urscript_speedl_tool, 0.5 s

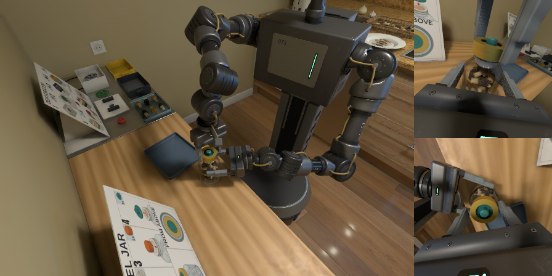R -13 587 518, 1 100 0, -84 1 -54, 67. L -12 647 519, -99 12 1, 1 0 100, 80. Base. Camera 1585, -3 70 71, 100 4 0

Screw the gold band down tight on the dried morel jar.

speedl(in_tool([0.000, 0.001, 0.001, -0.01, 0.00, 0.04]), a=5) # right
rq_move(148) # right
speedl(in_tool([0.000, 0.000, 0.000, 0.00, 0.00, 0.00]), a=5) # left
rq_move(93) # left
set_base([0.000, 0.000, 0.000])
